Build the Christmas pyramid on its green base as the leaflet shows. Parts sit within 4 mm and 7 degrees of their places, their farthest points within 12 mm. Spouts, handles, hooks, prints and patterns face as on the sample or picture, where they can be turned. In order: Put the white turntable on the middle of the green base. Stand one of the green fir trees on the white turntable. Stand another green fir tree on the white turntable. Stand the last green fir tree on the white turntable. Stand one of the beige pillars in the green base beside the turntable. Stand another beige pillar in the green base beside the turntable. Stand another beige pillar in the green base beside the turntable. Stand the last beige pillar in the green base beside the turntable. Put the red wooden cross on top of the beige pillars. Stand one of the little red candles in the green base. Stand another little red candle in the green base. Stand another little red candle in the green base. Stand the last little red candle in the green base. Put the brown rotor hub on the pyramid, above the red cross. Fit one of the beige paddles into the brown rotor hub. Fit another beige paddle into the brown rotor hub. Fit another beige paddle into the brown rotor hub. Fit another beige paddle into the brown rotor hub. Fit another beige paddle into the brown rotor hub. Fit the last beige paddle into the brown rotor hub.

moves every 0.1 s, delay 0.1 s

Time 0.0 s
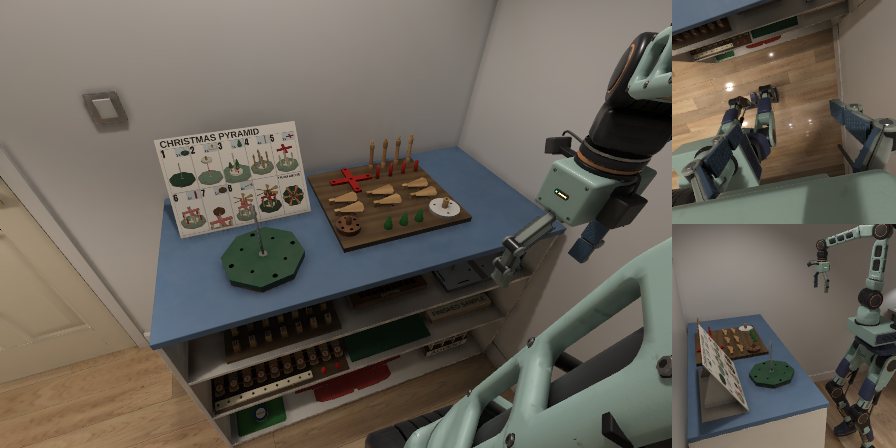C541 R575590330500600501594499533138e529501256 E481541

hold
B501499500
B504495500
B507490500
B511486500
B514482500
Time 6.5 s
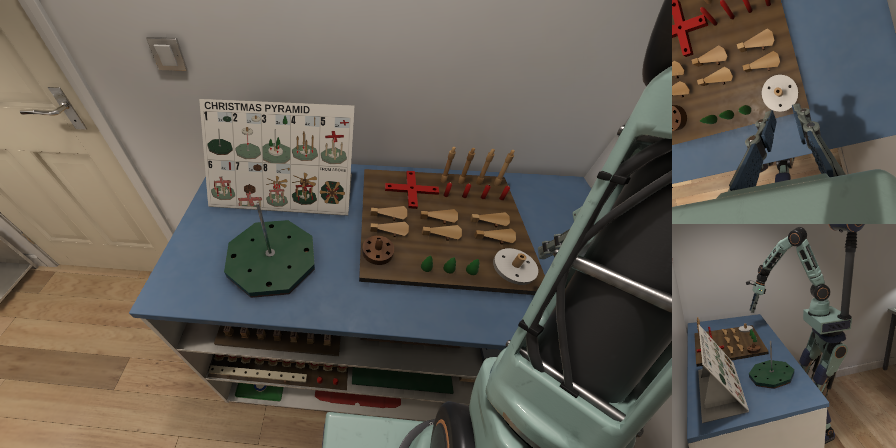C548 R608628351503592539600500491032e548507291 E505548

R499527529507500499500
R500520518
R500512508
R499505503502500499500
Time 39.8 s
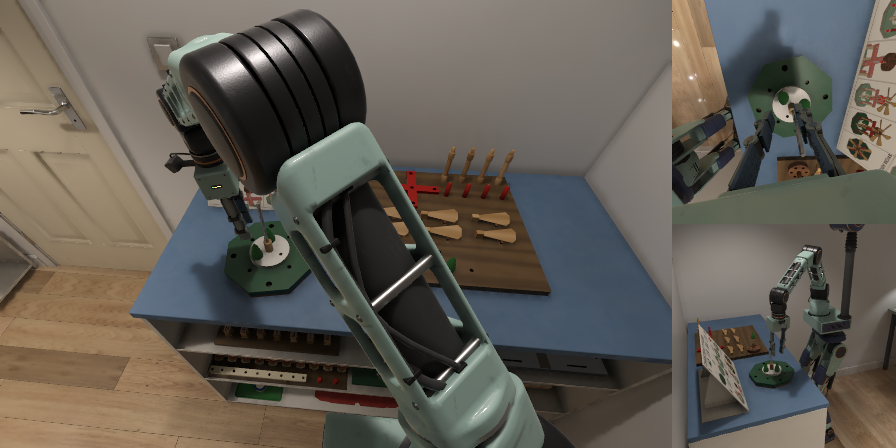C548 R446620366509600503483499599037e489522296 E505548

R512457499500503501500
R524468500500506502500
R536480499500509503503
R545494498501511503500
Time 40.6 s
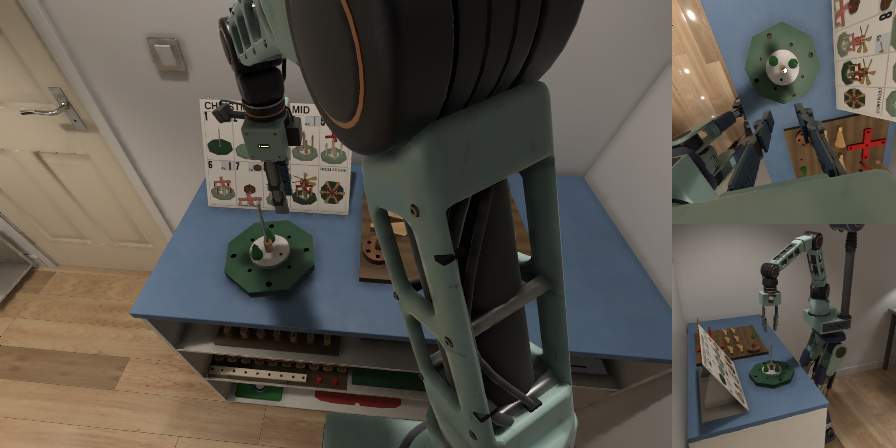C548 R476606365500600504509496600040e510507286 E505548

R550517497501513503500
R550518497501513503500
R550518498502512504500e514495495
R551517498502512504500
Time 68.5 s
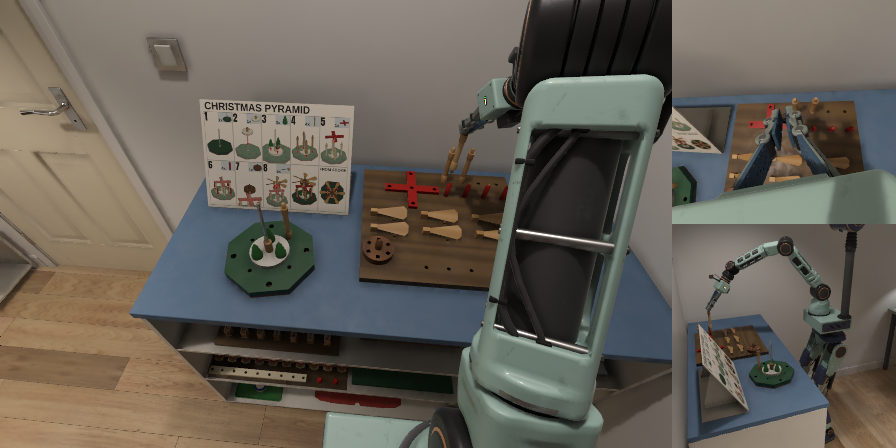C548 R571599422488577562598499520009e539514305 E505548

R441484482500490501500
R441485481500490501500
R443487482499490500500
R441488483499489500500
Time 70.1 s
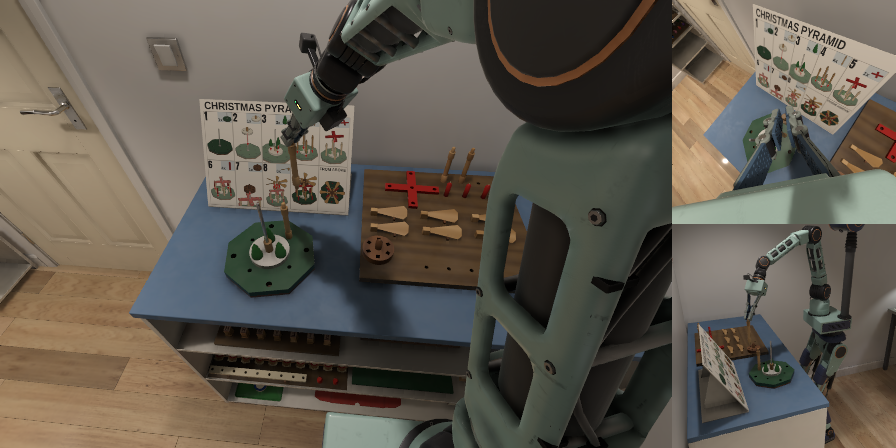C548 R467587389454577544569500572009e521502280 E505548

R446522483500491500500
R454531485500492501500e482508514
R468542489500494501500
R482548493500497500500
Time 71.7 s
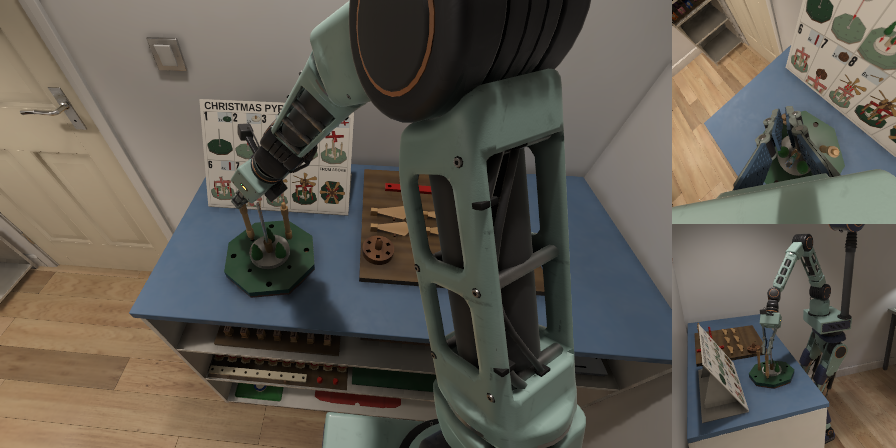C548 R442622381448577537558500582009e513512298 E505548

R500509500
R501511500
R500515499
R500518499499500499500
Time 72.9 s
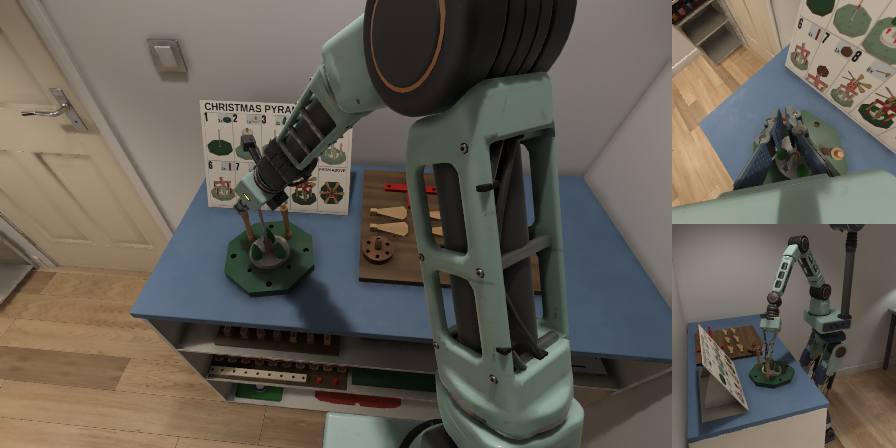C548 R441627382447576538558500582008e515514303 E505548

R501503499
R501499499
hold
hold
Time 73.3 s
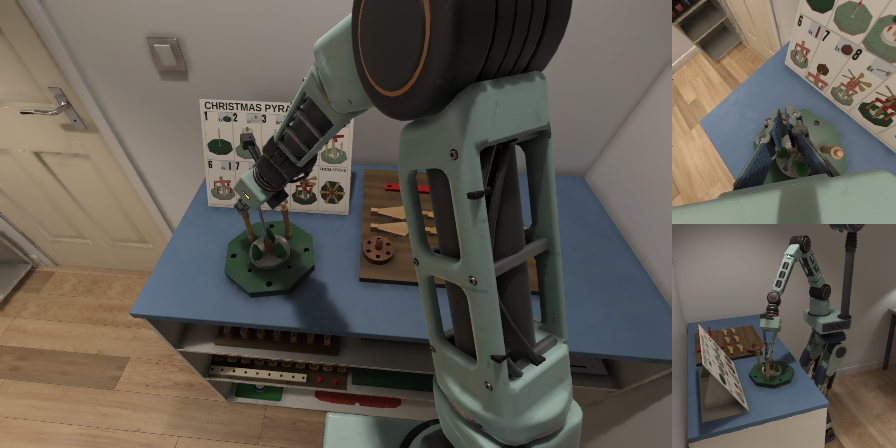C548 R442626381448578536558500582008e514513301 E505548

R500499500
hold
hold
R499499500
hold
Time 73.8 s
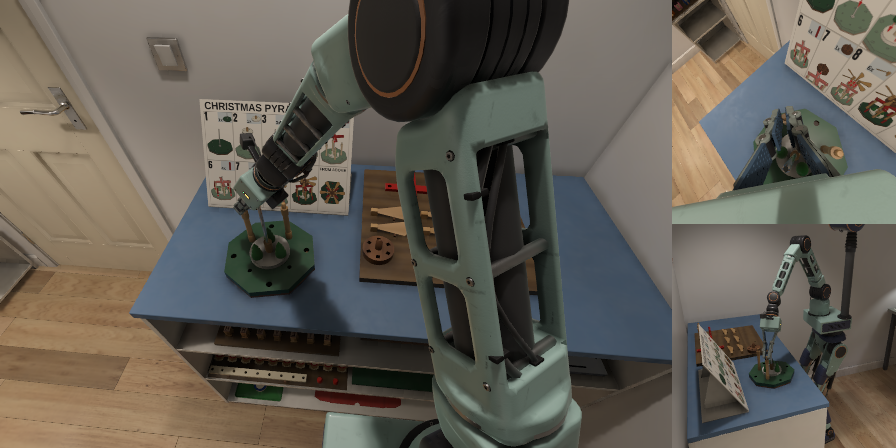C548 R442627381449578536558500582008e513514301 E505548

hold
R499499500500500501515
hold
hold
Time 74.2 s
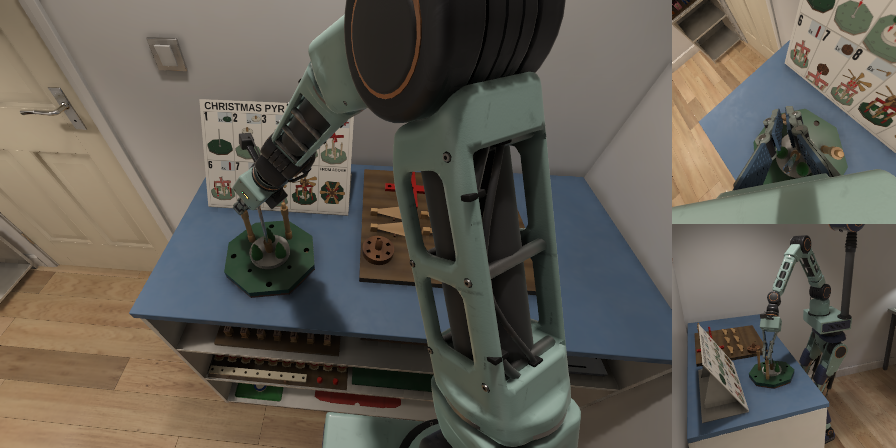C548 R442626381448578536558500582014e513514301 E505548

hold
hold
hold
R501495500
R501487501
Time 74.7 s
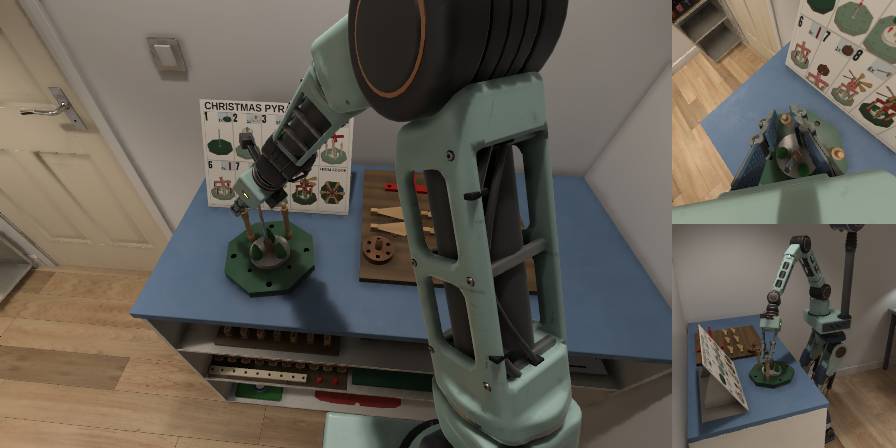C548 R442626381448578536558501582024e513513300 E505548

R503476502
R508469504500501499500
R519469509500503499500
R531476514499505500500
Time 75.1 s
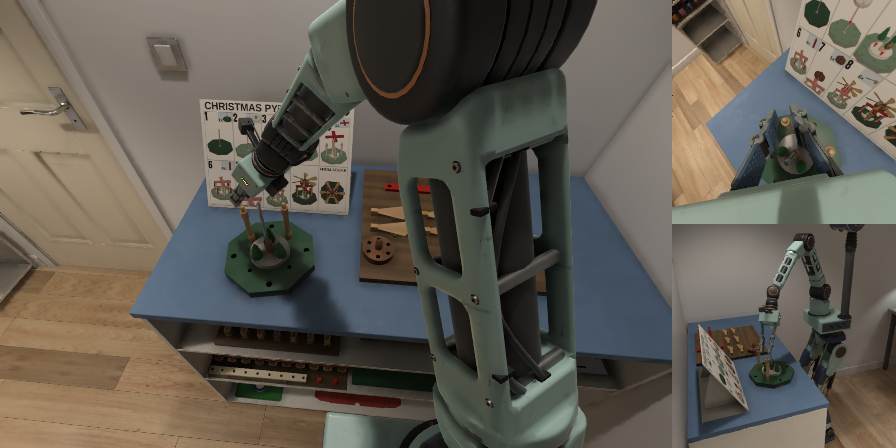C548 R443617382449578536558500581024e513510295 E505548

R543486520499507500500
R548495521499508499500
R549500521499508499500
R548502521499508499500
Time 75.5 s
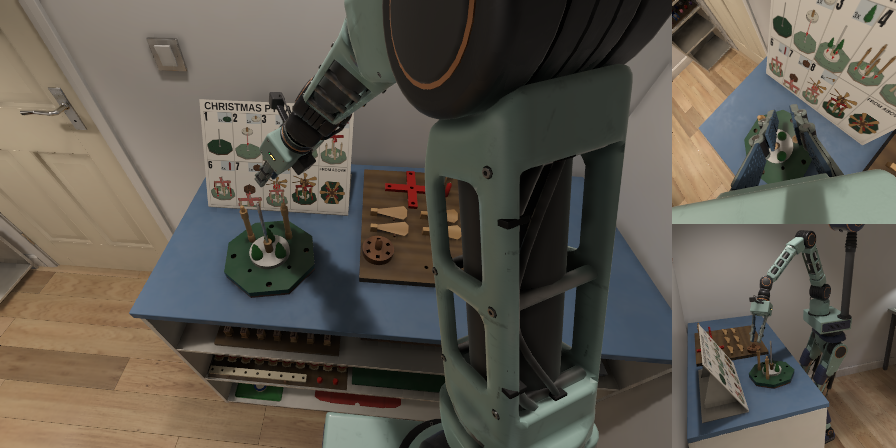C548 R463610390454579541567501574024e518507292 E505548

R550503523499508499500
R549503522499508499500e506504508
R549504521499508499500e506504509
R550504521499509499500e507505511
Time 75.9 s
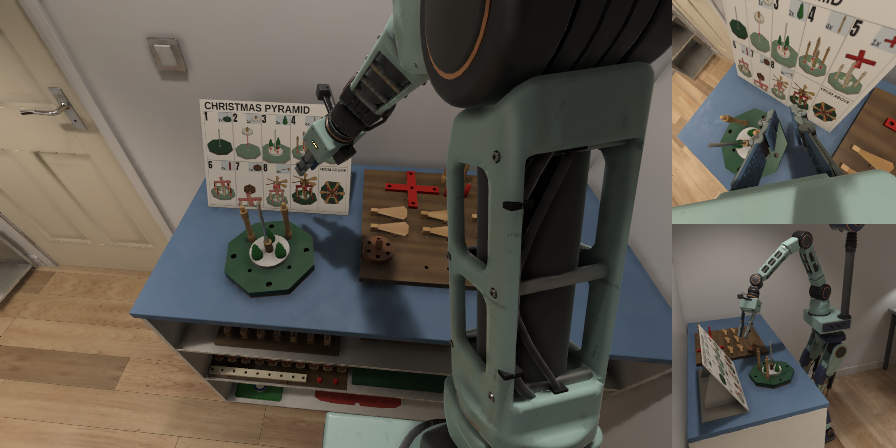C548 R485611400460580545575501566024e522509296 E505548

R550503522499509499500
R549503521499508499500
R549503522500508499500
R550503522500508499500
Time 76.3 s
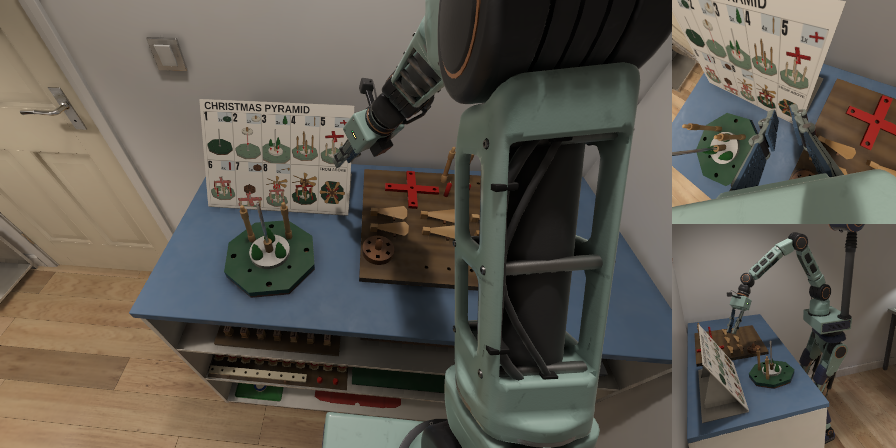C548 R507612410467581548583501556024e526512302 E505548

R549503522499508499500
R549503522499509499500
R550503521499509499500
R549503521499508499500e509514518
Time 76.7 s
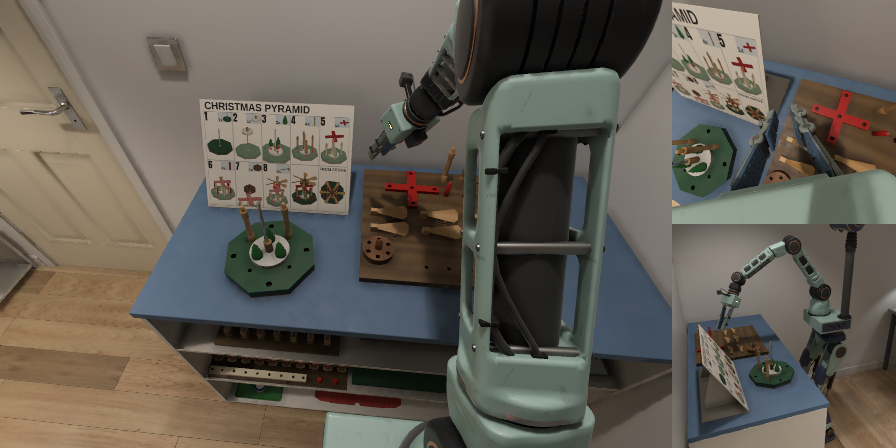C548 R528614419474582550589501545024e531517309 E505548

R550503522500508499500e509516520
R549503522500508500500e511518519
R549502522500508499500
R549503522499508499500
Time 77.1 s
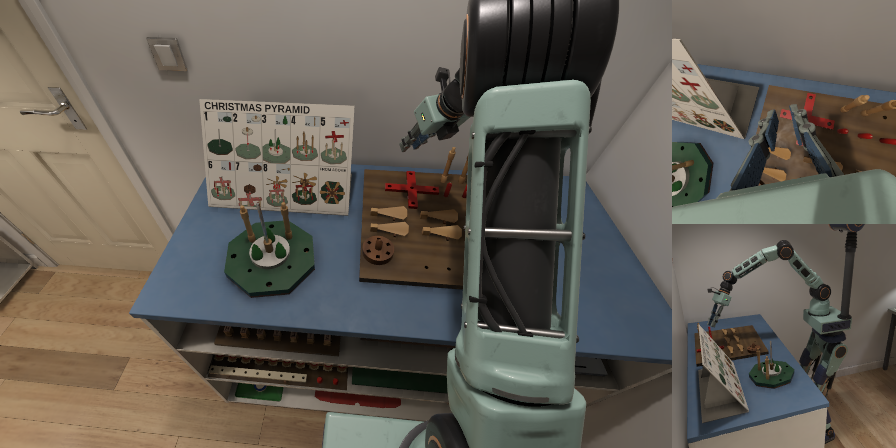C548 R551615429480583552594501534024e536525318 E505548

R549503521499508499500
R548504521500508499500
R544505519500508499500
R535506516500506499500
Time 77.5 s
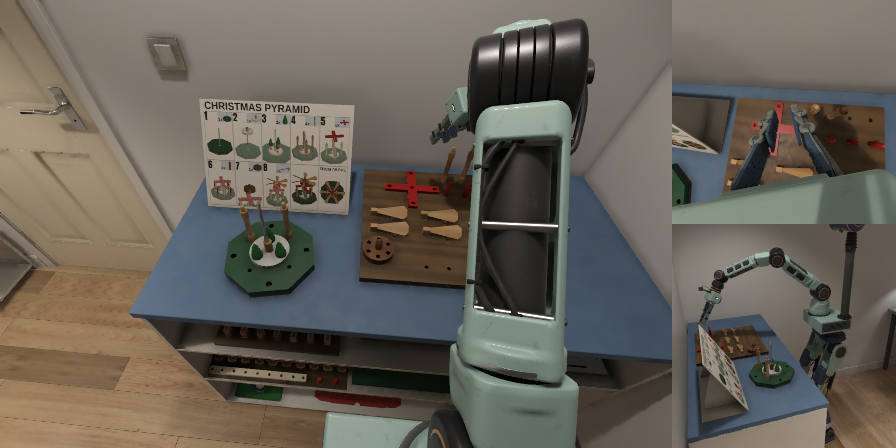C548 R572616438487585552597501523024e544536327 E505548

R523507511501504499500
R513508505
R505505502501501500500
R501501501500501500500
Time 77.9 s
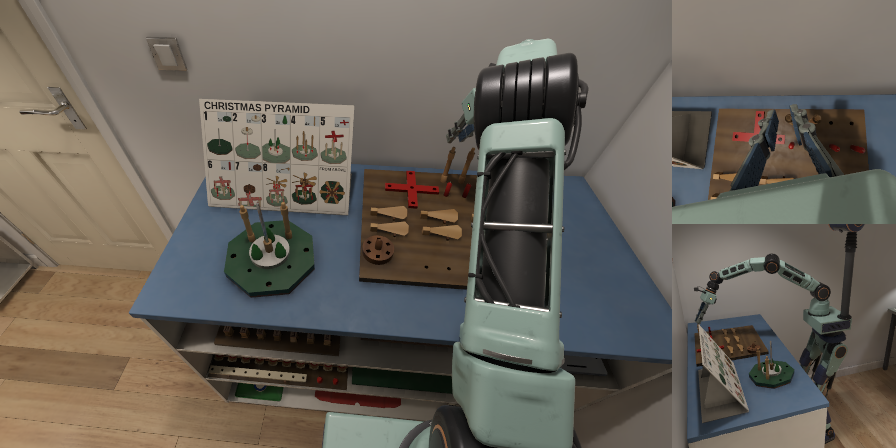C548 R581620442490585553598500518024e548541330 E505548

hold
hold
R500504500
R500508501
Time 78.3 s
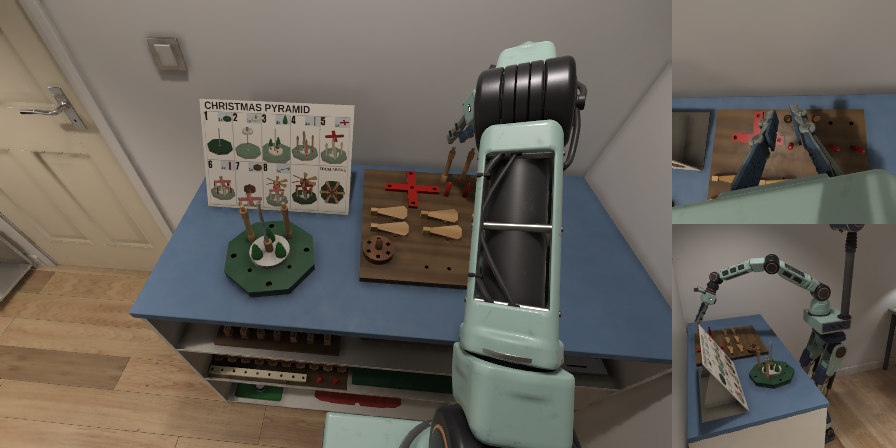C548 R581620442491585553599500517024e548541330 E505548

R500514501
R500516500
R501514500
R501509500
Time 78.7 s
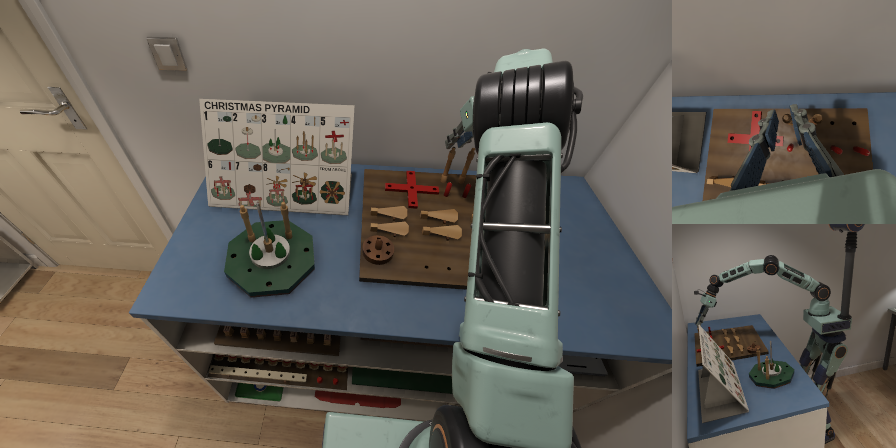C548 R581626443491585552599500517024e548544331 E505548

hold
R499501500
hold
R500500500499500500476
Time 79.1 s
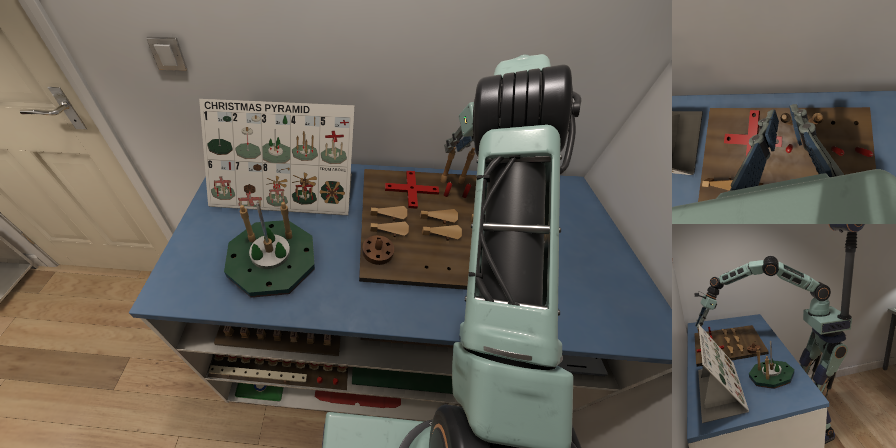C548 R581627443491585553599500517024e548544331 E505548

hold
R500500500500500500500
hold
hold
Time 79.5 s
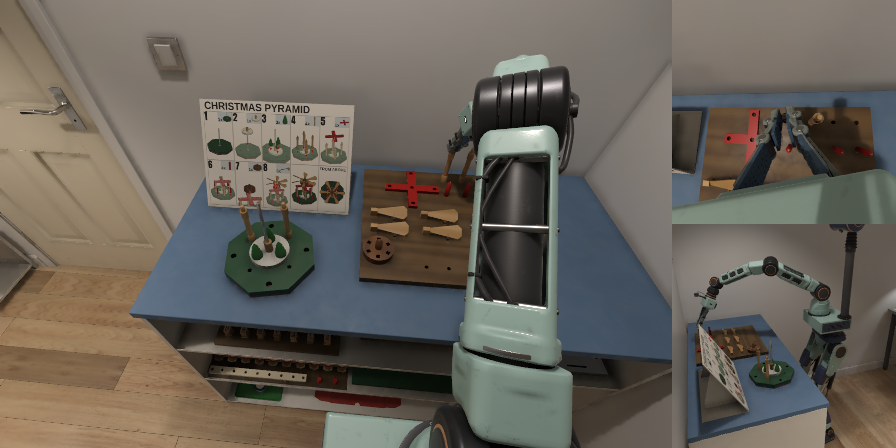C548 R581627443491585552599500517009e548544331 E505548

hold
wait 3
Re507497497
R499501500e514495495
Re516496494
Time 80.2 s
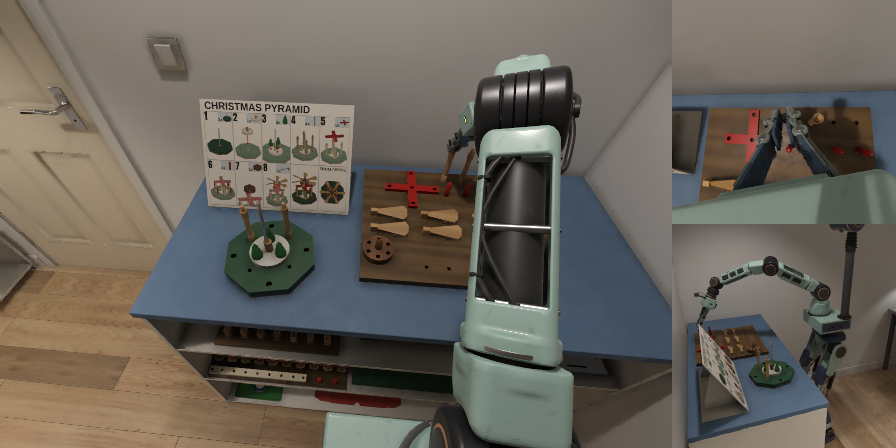C548 R581627443491585552599500517009e551543330 E505548

Re516497494
R499501500e516498494
Re515498494
R499499500e513499495
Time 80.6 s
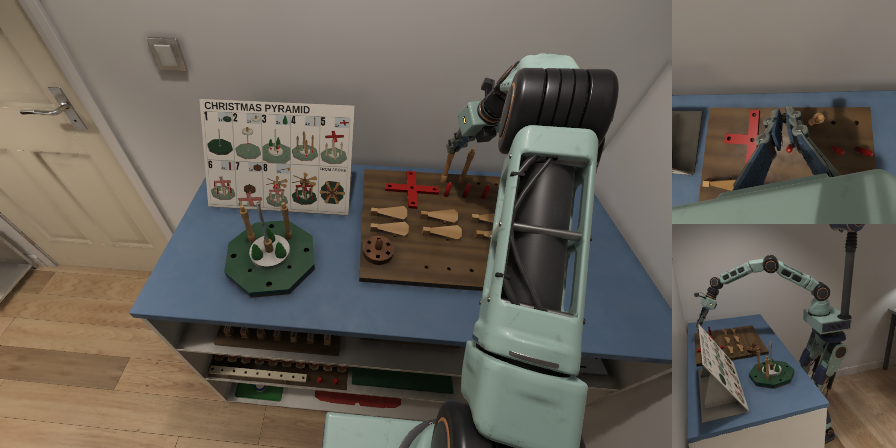C548 R581627443492585552599499517009e558542328 E505548

R499494500
R498486499
R495477496
R488475490
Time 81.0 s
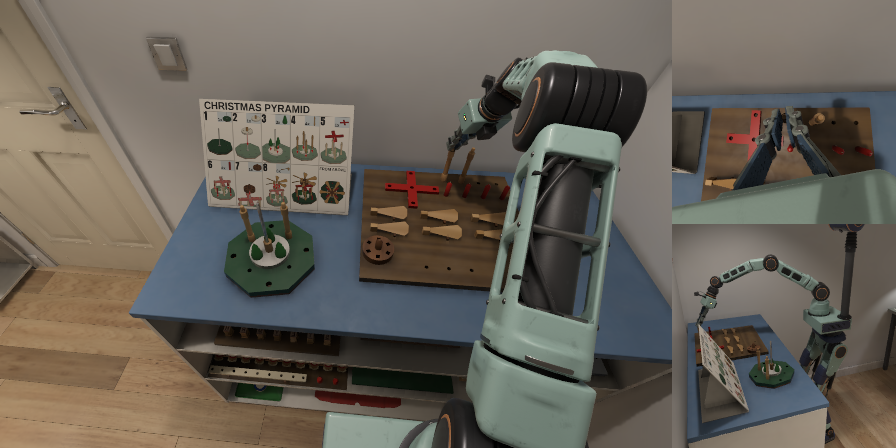C548 R580623442491585552599500517009e558539325 E505548

R478476480
R468479472
R463482468
R462484467
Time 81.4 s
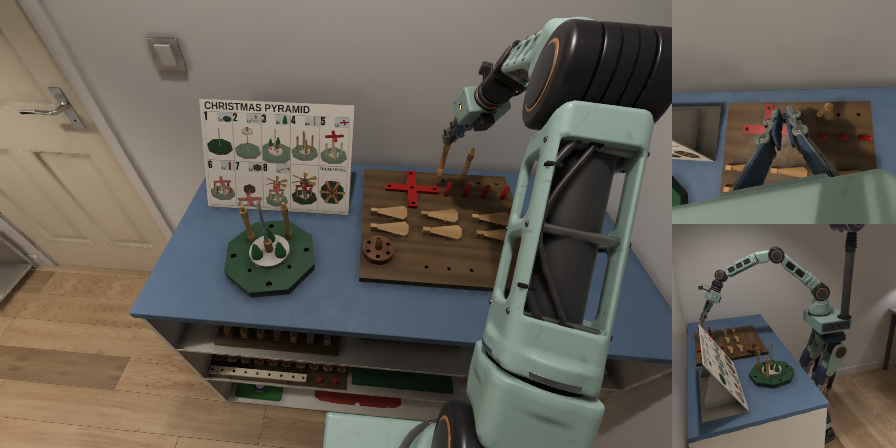C548 R569613433491584553599500517009e551524315 E505548

R461484466
R461484466
R461484466
R462485467
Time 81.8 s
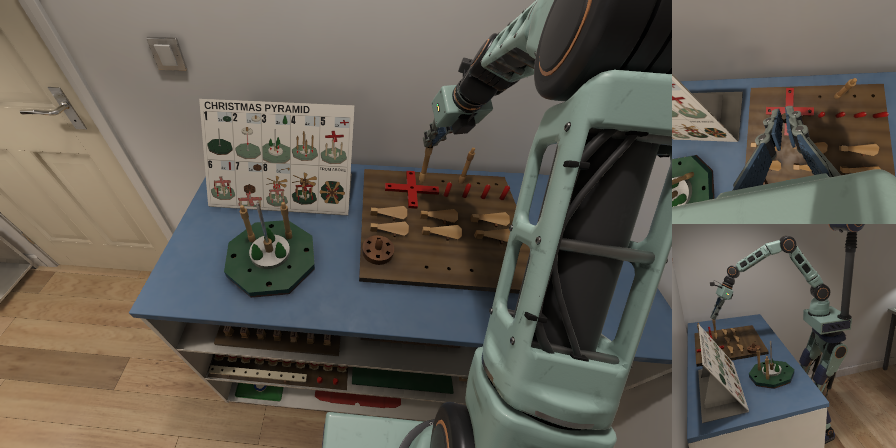C548 R552606418491584553599500517009e542511300 E505548

R461485467
R459486467
R459487468
R458489469
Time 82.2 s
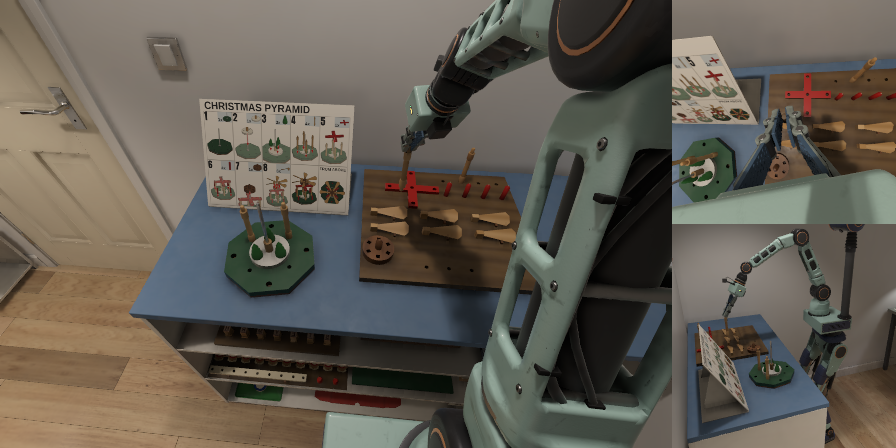C548 R537601405491584553599500517009e536505289 E505548

R456491470
R455493471
R455495472
R453497472
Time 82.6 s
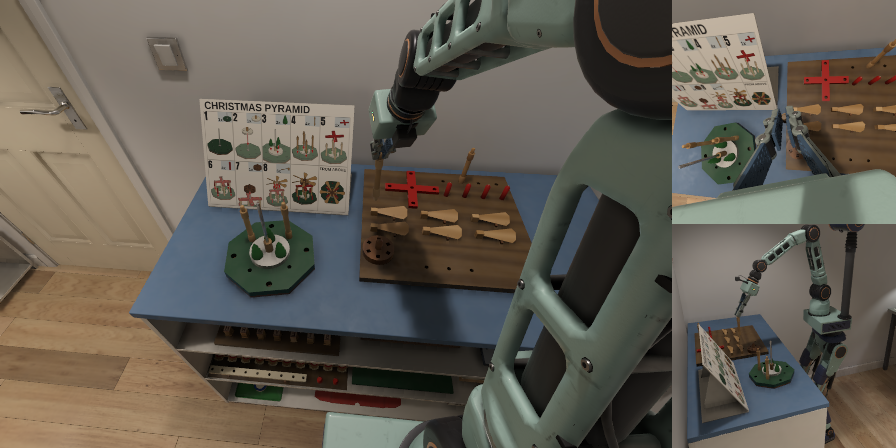C548 R516596390492585553599500516009e530500273 E505548

R452499473500499501500
R452501474
R451503476
R450505477499500500500
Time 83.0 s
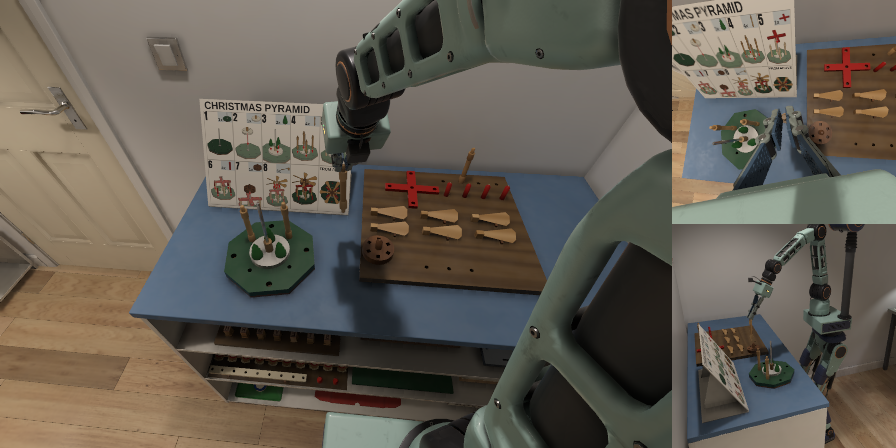C548 R495596378491584553599500517009e528499267 E505548

R450507478
R451508480
R451509481
R451510481
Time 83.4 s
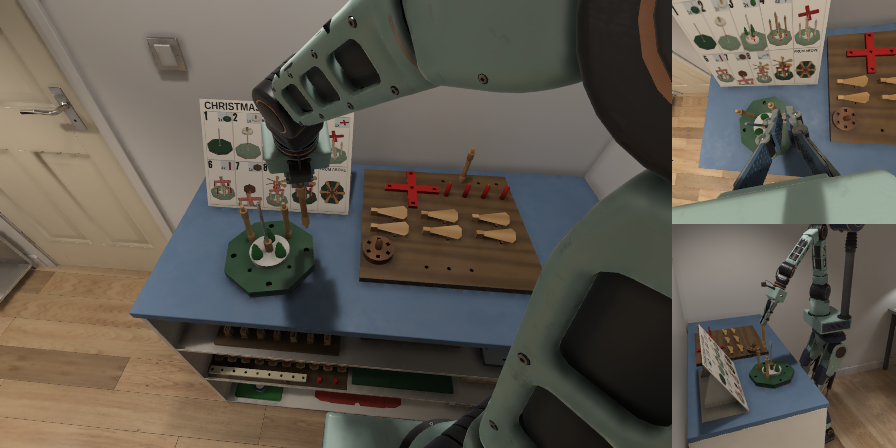C548 R473599369491585552599500517009e523499269 E505548

R451510481
R452514481
R458521483
R465528486500499501500
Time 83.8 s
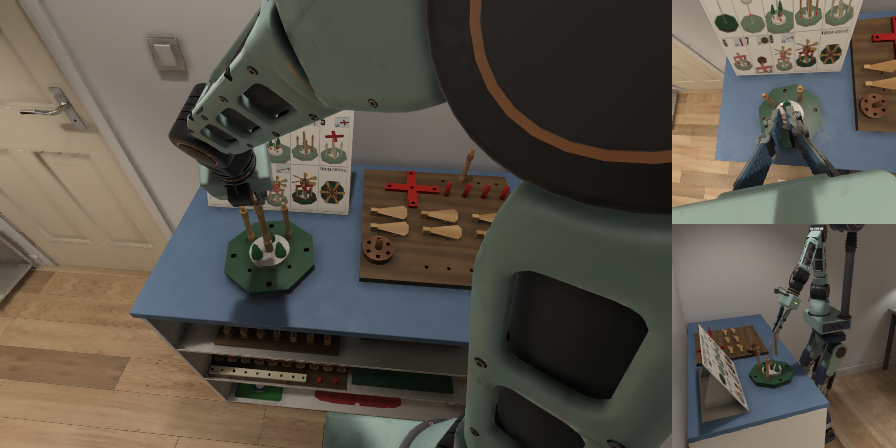C548 R452605360491585552599500517009e513502274 E505548

R479532491
R490531495
R497523499
R500514499
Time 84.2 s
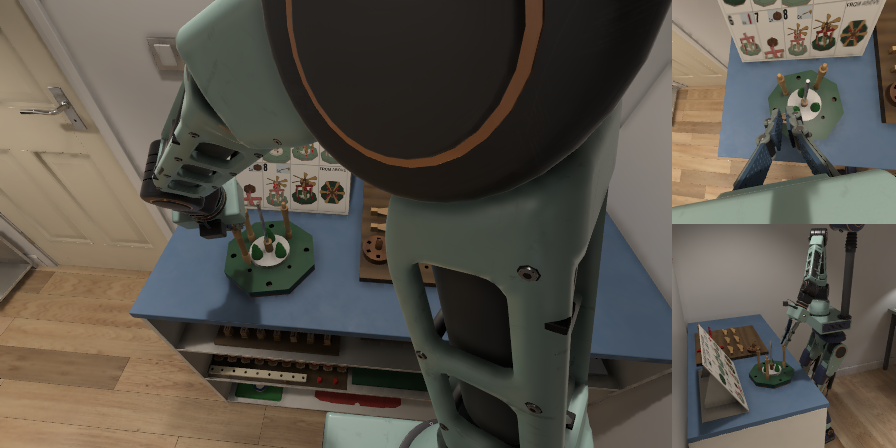C548 R443618357490585553598501518009e505506278 E505548

hold
hold
hold
hold
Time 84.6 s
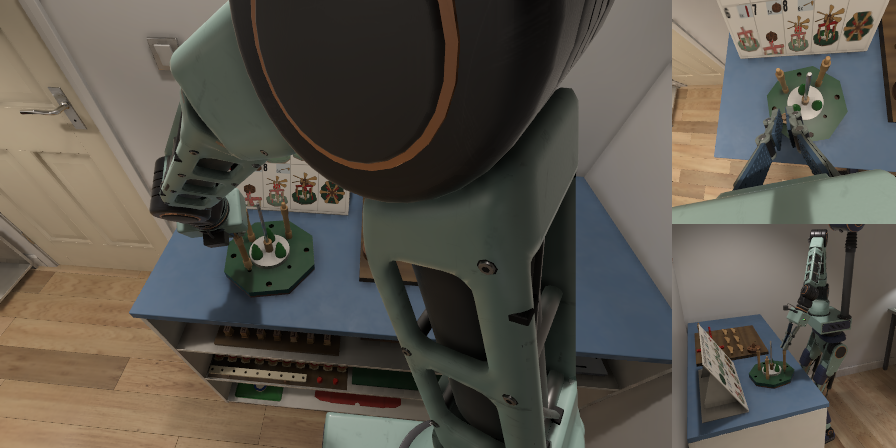C548 R444620357490585552598501518009e504506278 E505548

R500501501
R500503501
R500504501500501501500
R500505500
R500506500500500501500
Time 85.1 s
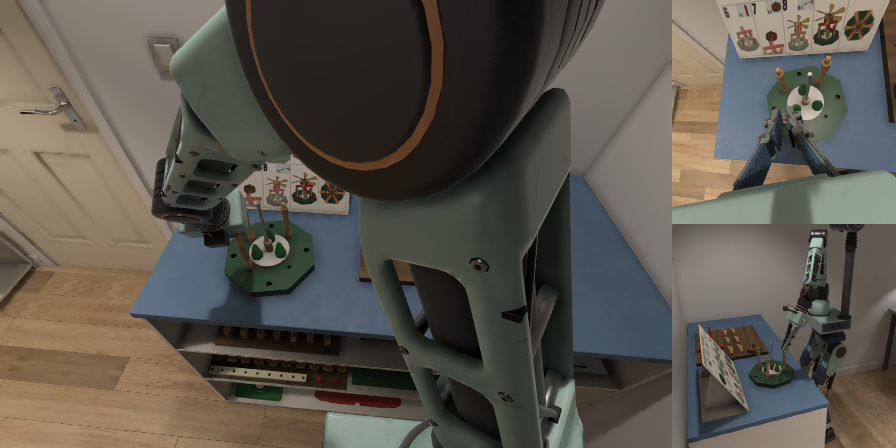C548 R444621357490584553599502517009e503506279 E505548

R500508500
R500510500
R501512500
R501515500
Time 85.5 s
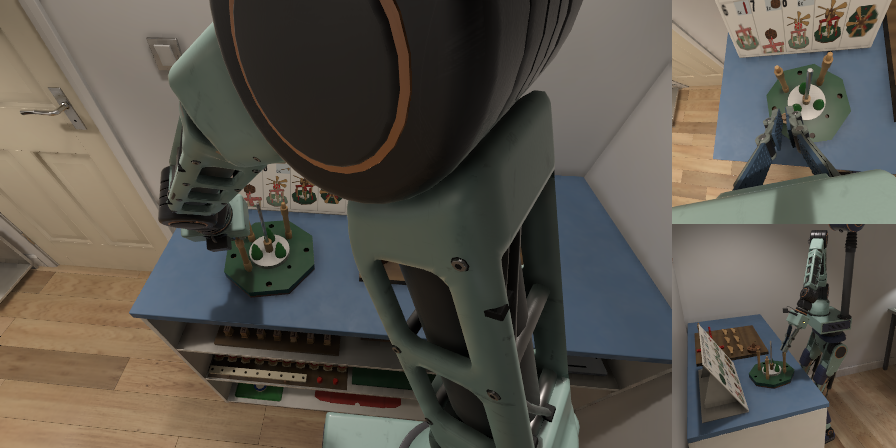C548 R443624358489584553598502517009e501507279 E505548

R501516500
R500515500
R501515499
R501515499
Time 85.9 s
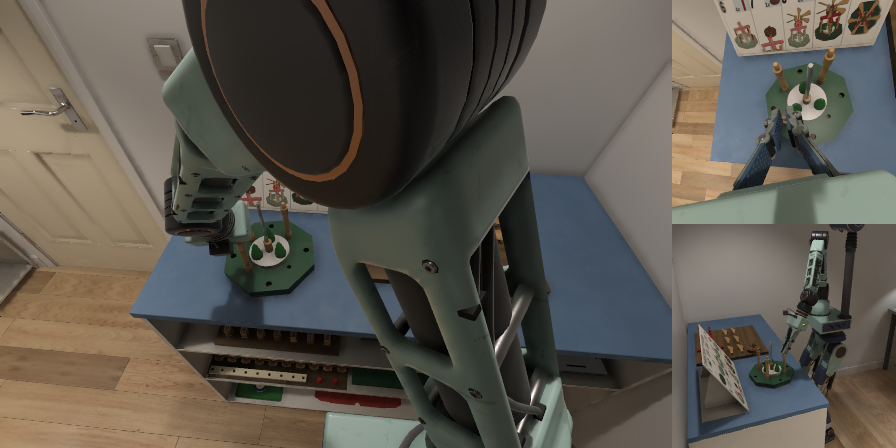C548 R443627358488583554598503517009e499508280 E505548

hold
hold
R500511500
R500507500
